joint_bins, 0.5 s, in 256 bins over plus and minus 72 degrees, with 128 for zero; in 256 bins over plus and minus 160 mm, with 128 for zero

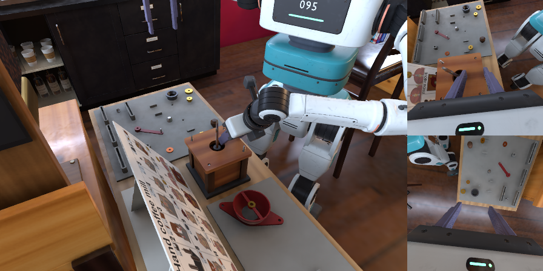R joints 76 109 -50 120 -72 110 -51, 242 -485 1096, 0 0 -100, 91 -41 0, 82. L joints 71 23 -78 88 -79 71 -56, 423 -50 916, -24 -53 -81, -91 41 -1, 51. Torso joints 386. Base. Camera 933 272 1455, -57 -48 -66, -62 78 -3

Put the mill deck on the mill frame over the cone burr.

118 137 107 137 118 99 99 163 133 134 132 131 133 135 127 131 127 128 128 128
